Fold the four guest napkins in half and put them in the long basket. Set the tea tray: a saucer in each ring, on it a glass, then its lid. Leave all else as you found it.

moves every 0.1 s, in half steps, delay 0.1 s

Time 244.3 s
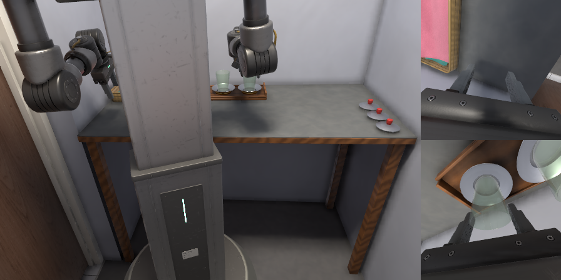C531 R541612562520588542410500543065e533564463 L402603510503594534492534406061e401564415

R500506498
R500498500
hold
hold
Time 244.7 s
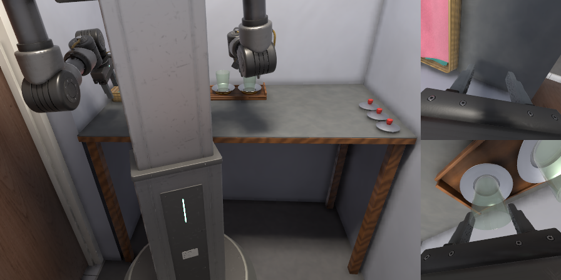C531 R541612562520588542410500543065e533564463 L402603510503594534492534406061e401564415

hold
hold
hold
R500500498500500500520
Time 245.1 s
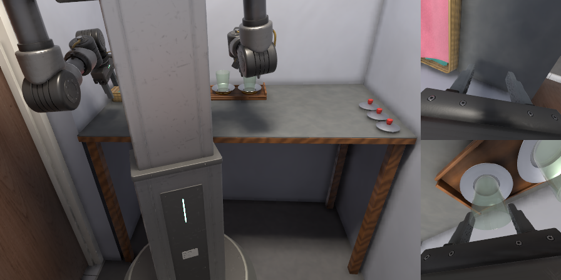C531 R541612562520588542410500543065e533564464 L402603510503594534492534406061e401565415

hold
hold
hold
hold
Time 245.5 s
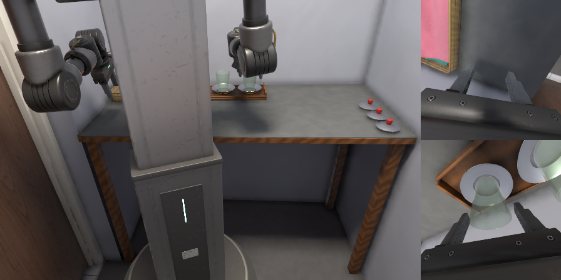C531 R541612562520588542410500543085e533564463 L402603510503594534492534406061e401564415

hold
R497488495
R494476491
R493462485
R492458483
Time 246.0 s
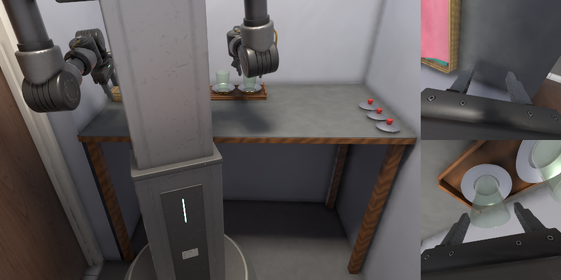C531 R541609561520588542410500543085e537564463 L402603510503594534492534406061e401564415

R492454481
R495456478500500500497
R514462470500504500500
R539470463498508502500
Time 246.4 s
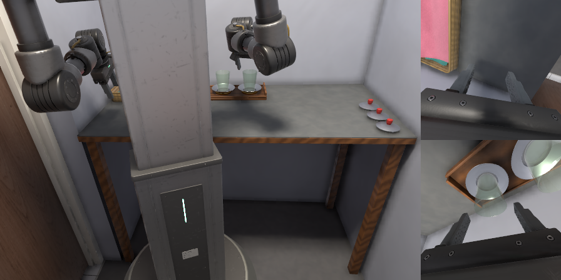C531 R539602558520588542410500543085e547562464 L402603510503594534492534406061e401564415

R567486457498514502496
R586498453498518502500
R598506453498520500496
R603508454498520500500
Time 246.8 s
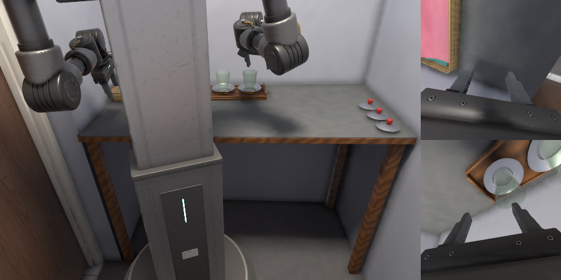C531 R550598550522589540414499550078e551561457 L402603510503594534491534406061e401564415

R603512454498520500495
R605512453496520501500
R607512453496520501496
R605510453498520500500
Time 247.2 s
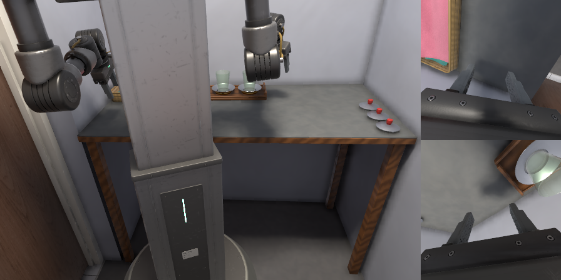C531 R570600541526590535421499561069e533564452 L402603510503594534492534406061e401564415

R604512451498522500496
R602510452498522500500
R604510451498520500496
R601512454498520500500
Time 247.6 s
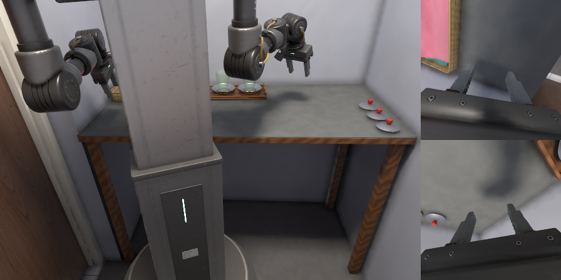C531 R589601532530591530430499571061e523565460 L402603510503594534492534406061e401564415

R603510454498520500495
R603508454498520500500
R605508453498520502496
R601512454498520502500
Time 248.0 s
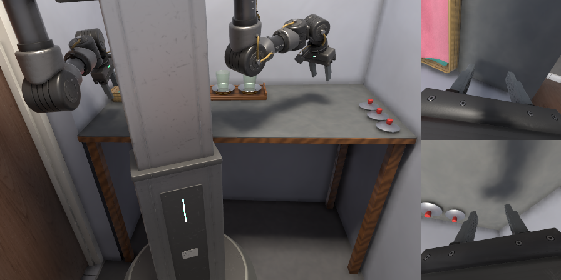C531 R609603523532591525440499580052e526564470 L402603510503594534491534406061e401564415

R601514456498520500496
R599518456498518500500
R600522460498516500497
R597530465498516502496
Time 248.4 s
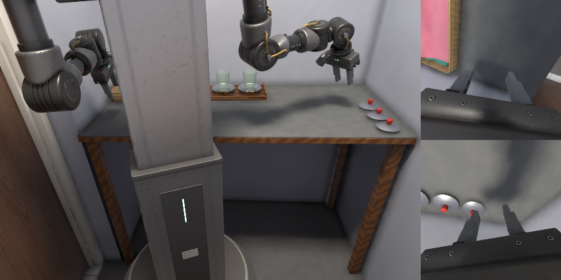C531 R628606514534592520450499587044e538562477 L402603510503594534492534406061e401564415

R589538475498512502500
R576544484498510500500
R556542494
R535534501
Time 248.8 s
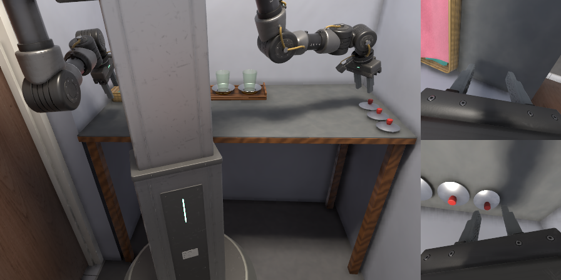C531 R646613509534593516458499591040e552557482 L402603510503594534491534406061e401564415

R517520503500500500500
hold
hold
hold
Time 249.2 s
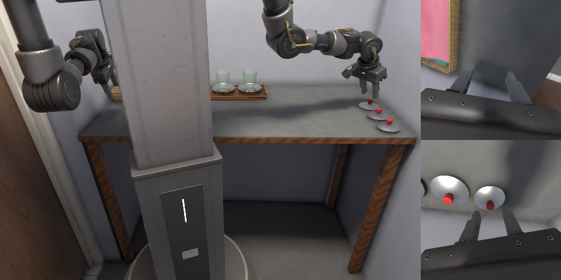C531 R651618509534593516459500591040e557555483 L402603510503594534492534406061e401564415

R502508502500500500497
R506516501
R509524502
R511526504500500500497
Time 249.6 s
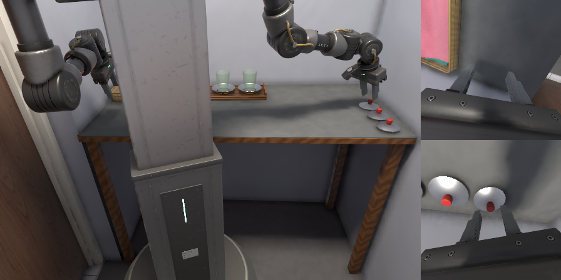C531 R651620509534593516459500591037e558555483 L402603510503594534492534406061e401564415

R511526506
R509524504
R507520503
R504514501
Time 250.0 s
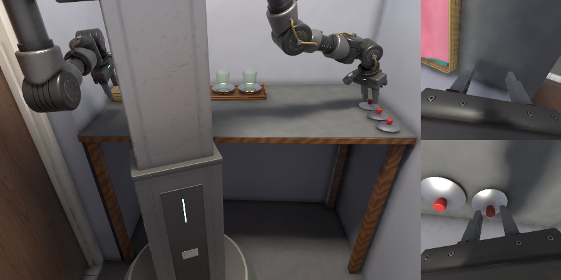C531 R653625510534593516459500591034e562553484 L402603510503594534491534406061e401564415

hold
R502502500
hold
R500500500
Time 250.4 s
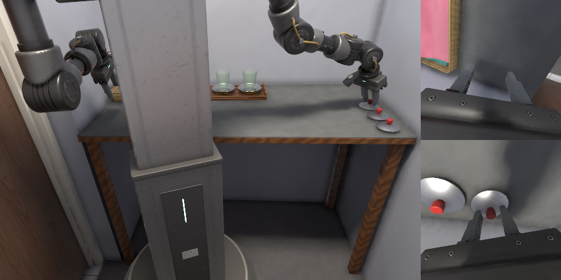C531 R654627510534593516459500591034e563552484 L402603510503594534492534406061e401564415

hold
R500500500500500498493
hold
R500500500500500500493
R500498500500500500493
hold
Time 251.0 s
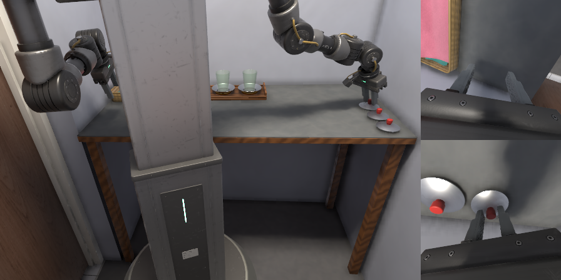C531 R654627510535592516459500591027e563552484 L402603510503594534492534406061e401564415

R498500500500500500493
hold
R498500500500500500493
hold
R500500500500500500493
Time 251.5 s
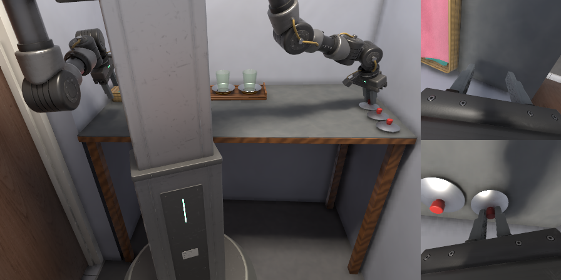C531 R654626510535592516459500591017e563552484 L402603510503594534491534406061e401564415

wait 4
R498488500
R494472501
R487448505
R475430509500500502500e466514505
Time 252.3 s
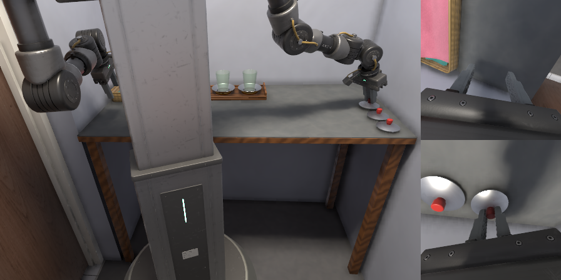C531 R654624510535592516459500591017e562553484 L402603510503594534492534406061e401565415

R456424515500496502500
R435428520500494502500
R417442522500490500500
R407452524500490500500
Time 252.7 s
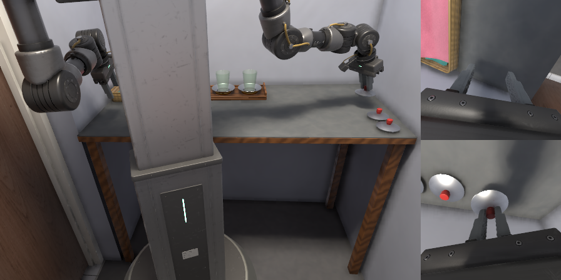C531 R644609513534593517456500590017e550558482 L402603510503594534492534406061e401565415

R401464525500488500500
R399472526500488500500
R395476526500486500500
R395476526500486502500
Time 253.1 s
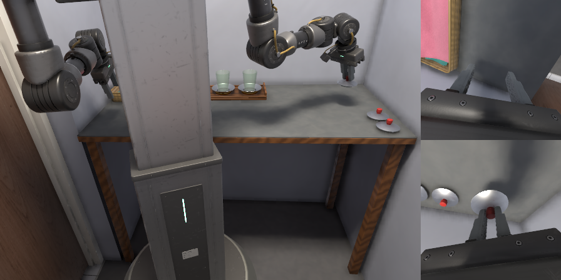C531 R628603517533593519450500587017e541562476 L402603510503594534492534406061e401565415

R397476526500486502500
R397478526500488502500
R398482528500488500500
R396484530500488500500
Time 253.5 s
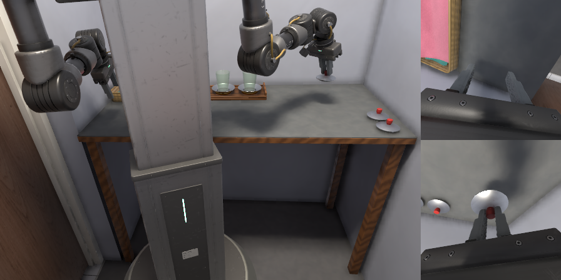C531 R608598522531593522443500582017e534564463 L402603510503594534492534406061e401565415

R398484530500486500500
R398486532500486502500
R396488532500488502500
R395490535500488502500
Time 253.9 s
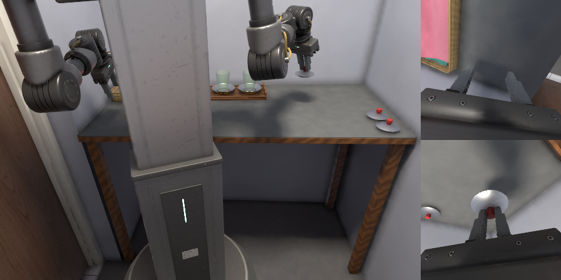C531 R588595528529593524436500577017e540563449 L402603510503594534491534406061e401565415

R397492534500486500500
R397494536500486502500
R397494536500486500500
R395496537500488502500
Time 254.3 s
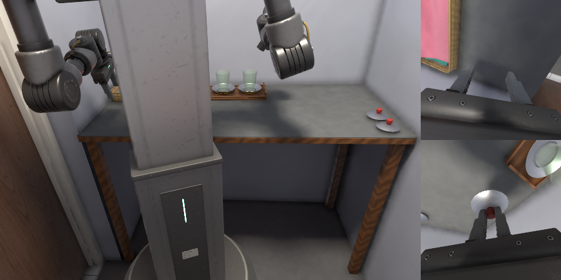C531 R569594534527593526430500572017e555559446 L402603510503594534492534406061e401565415

R397498536500488500500
R397498536500488502500
R398498538500486500500
R398498538500486502500
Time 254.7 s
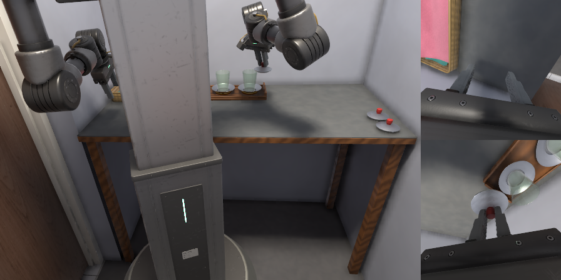C531 R549593541525593528425500566017e565555457 L402603510503594534492534406061e401565415

R398500538500486500500
R398500538498488500500
R398500538500488500500
R398500538500488502500
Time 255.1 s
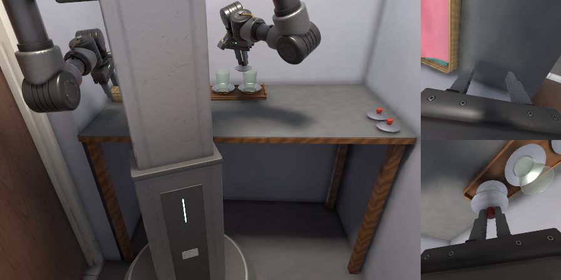C531 R529593548523593530419500559017e563555471 L402603510503594534492534406061e401565415

R397502536500488502500
R397502536500488502500
R399502536500488500500
R399504536500488500500
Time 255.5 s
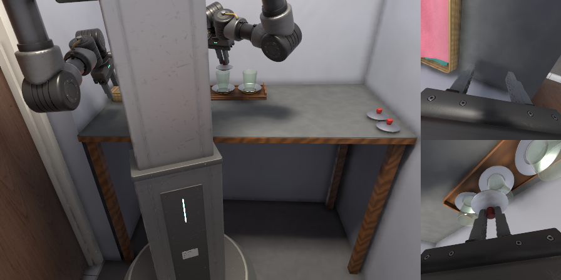C531 R509593555520593532415500553017e552557484 L402603510503594534491534406061e401565415

R403506533500490500500
R410508529500490502500
R423508524500492502500
R437508520500494500500
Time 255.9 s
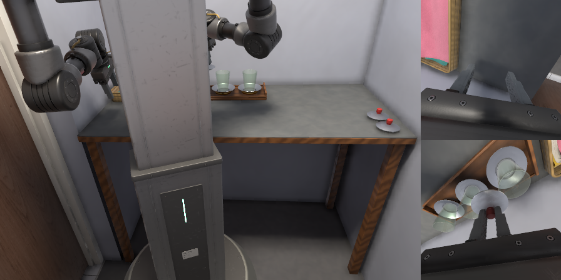C531 R491594562518593533412500547017e540556494 L402603510503594534492534406061e401565415

R452506516500496500500
R466504511500496500500
R481502506
hold
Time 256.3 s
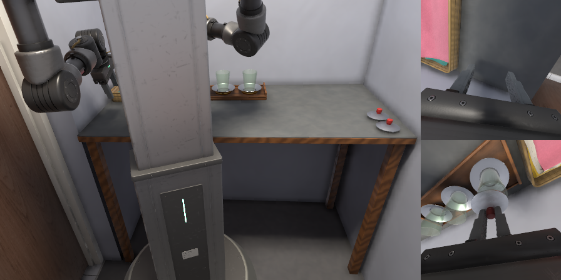C531 R480596565516593533410500544017e532556499 L402603510503594534492534406061e401565415

hold
hold
hold
R500510500
R500518498
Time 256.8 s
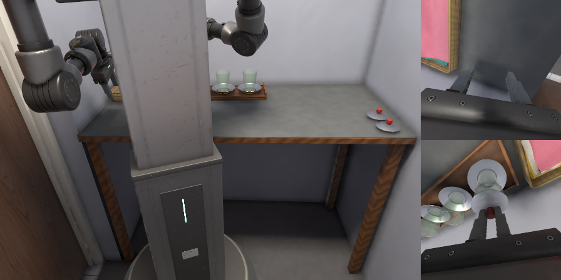C531 R479596565516593534410500543017e531556499 L402603510503594534492534406061e401565415

R500518498
hold
hold
hold
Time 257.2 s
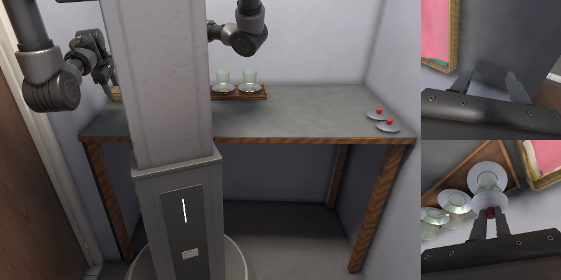C531 R479599565516593534410500543017e531556498 L402603510503594534492534406061e401565415

hold
R500502500
R500504500
R500506498
R500506498
R500506500
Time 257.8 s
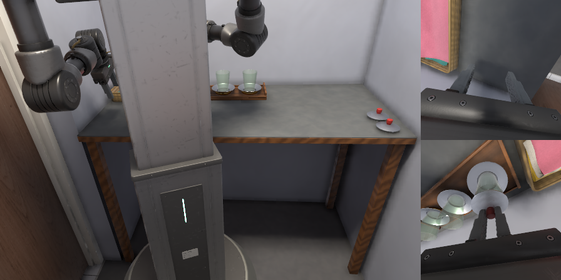C531 R479600565516593534410500543017e531556498 L402603510503594534492534406061e401565415

R500506500
R498506500500500502500
R498506500
R500506500
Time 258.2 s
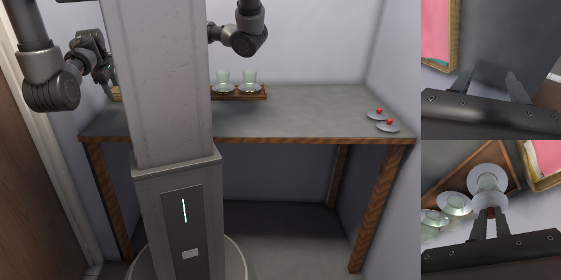C531 R479601565516593534410500543017e531556498 L402603510503594534492534406061e401565415

R500506500
R500508500
R500500500
hold
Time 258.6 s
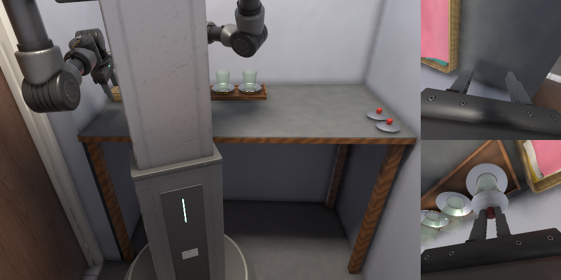C531 R479601565516593534410499543017e530556498 L402603510503594534492534406061e401565415

hold
hold
hold
hold
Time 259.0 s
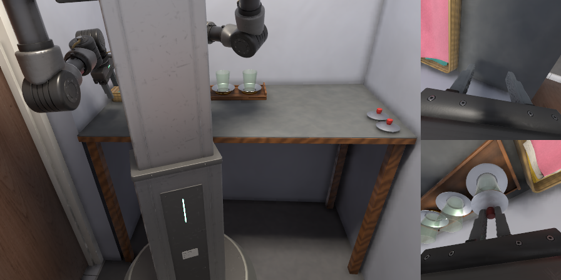C531 R479601565516593534410499543017e530556498 L402603510503594534492534406061e401565415

R500500500500500500519
hold
hold
hold
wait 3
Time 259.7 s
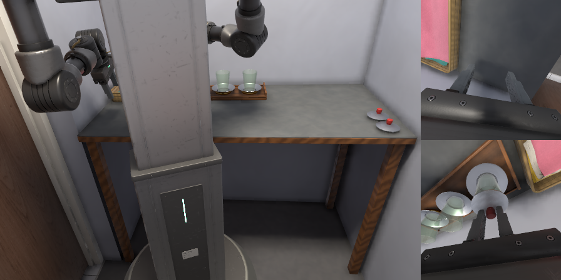C531 R479601565516593534410499543029e530556498 L402603510503594534492534406061e401565415

hold
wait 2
R499490496
R498478492
R496466489
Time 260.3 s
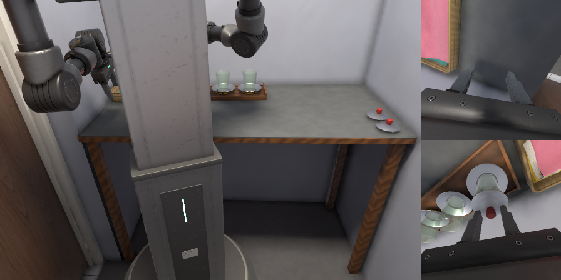C531 R479600565516593534410499543036e531556498 L402603510503594534492534406061e401565415

R499462486
R525466472500504500500
R559476461500508500500
R588492451500512498500
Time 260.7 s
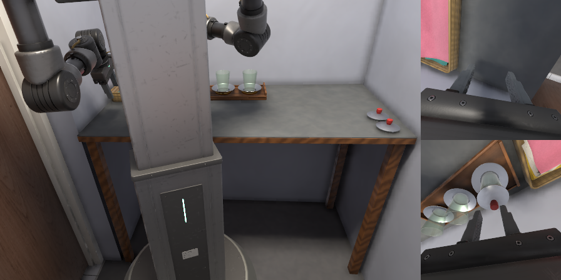C531 R481593561516593534410499545036e533556498 L402603510503594534492534406061e401565415

R602502450500512498500
R608508448500514500500
R608510450500514500500
R606510449500514500500
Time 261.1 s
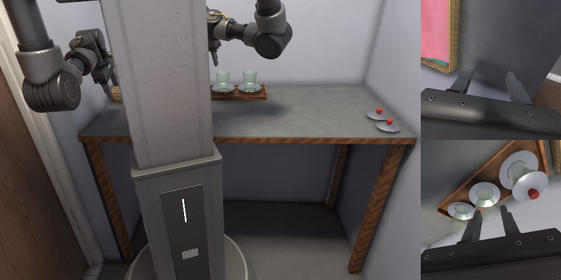C531 R501594551519593532414499552036e549556489 L402603510503594534491534406061e401565415

R606510449500514498500
R608510448500514498500
R606510451500512498500
R606508451500512500500
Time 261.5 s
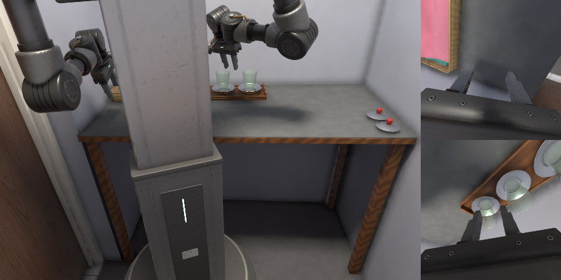C531 R521596542522593530419499559036e565554476 L402603510503594534492534406061e401565415

R606508451500514500503
R606508449500514500500
R604510449500514498500
R604510451500514498500
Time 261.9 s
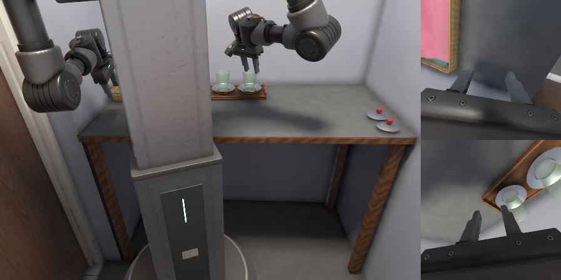C531 R541597532524593528425499566039e574551458 L402603510503594534492534406061e401565415

R605510453500514498500
R607510453500514500500
R606510451500514498500
R606510451502514498500
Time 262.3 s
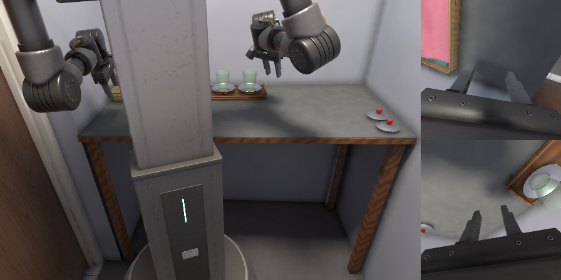C531 R562599523526593526431499572039e565553438 L402603510503594534491534406061e401565415

R608510452502514498500
R608512450500514498500
R606514451498514498500
R608514450498514498500
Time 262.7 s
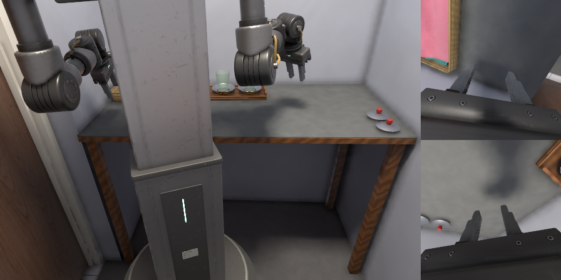C531 R582600513529593524438499578039e528562437 L402603510503594534492534406061e401565415

R608516448500514498500
R606514449500512498500
R602516452500512500500
R603514456498512500500
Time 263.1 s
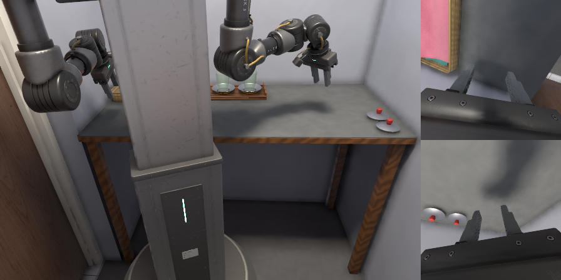C531 R603602503531593521445500583039e516565461 L402603510503594534491534406061e401565415

R603516458500514500500
R605518457500514500500
R604524460500512500500
R603528464500512500500
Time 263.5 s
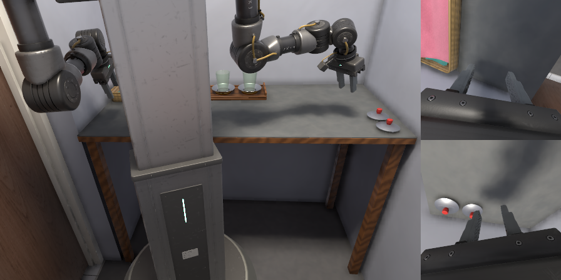C531 R626606493533593518453500588039e532563478 L402603510503594534491534406061e401565415

R602532468500510498500
R591538475500508500500
R581546485500506500500
R558546496
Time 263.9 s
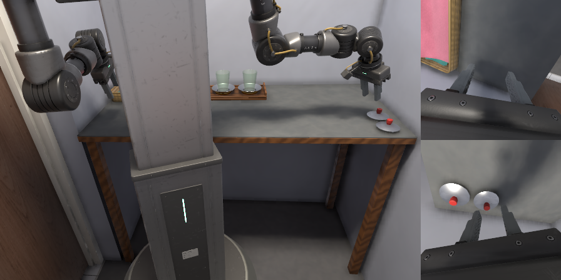C531 R642612487534593516458500591039e545559482 L402603510503594534492534406061e401565415

R538538504
R516522507
hold
R498502502
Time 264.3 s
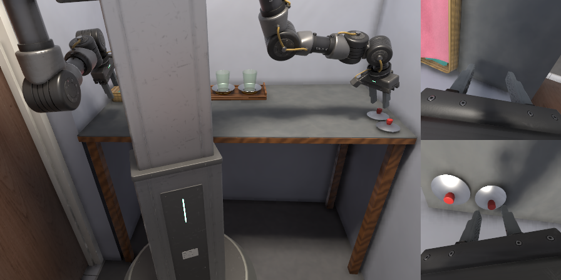C531 R649618487534593515459500591039e554556484 L402603510503594534492534406061e401565415

hold
hold
hold
R503506503
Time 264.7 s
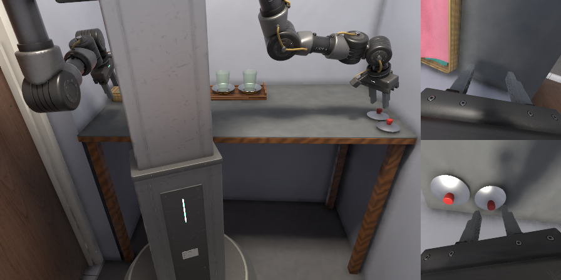C531 R649618487534593516459500591039e554556484 L402603510503594534492534406061e401565415

R505514503500500500496
R509522504
R509526504
R509526506
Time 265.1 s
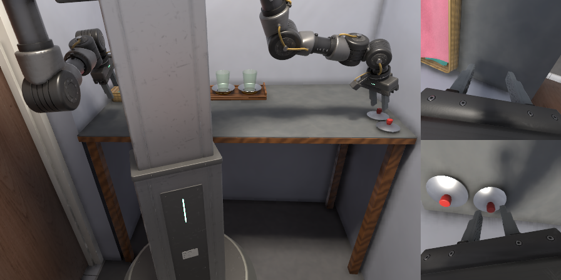C531 R650621488534593516459500591035e556556484 L402603510503594534492534406061e401565415

R507524505
R507518503
R504514501
hold
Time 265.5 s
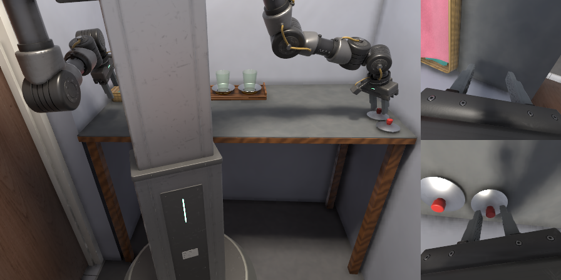C531 R652626489534593516459500591035e558555484 L402603510503594534492534406061e401565415

hold
R500500500
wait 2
R500500500500500500493
hold
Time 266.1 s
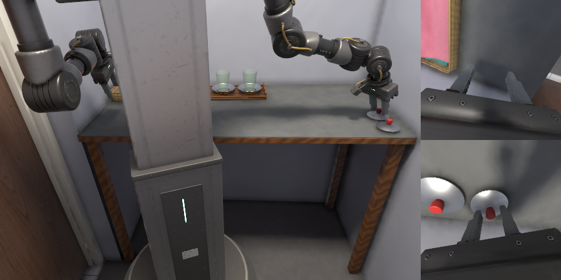C531 R652627489534593515459500591035e559554484 L402603510503594534492534406061e401565415

R500500500500500500493
R500498500500500500493
R500498500500500500493
R500498500500500500493
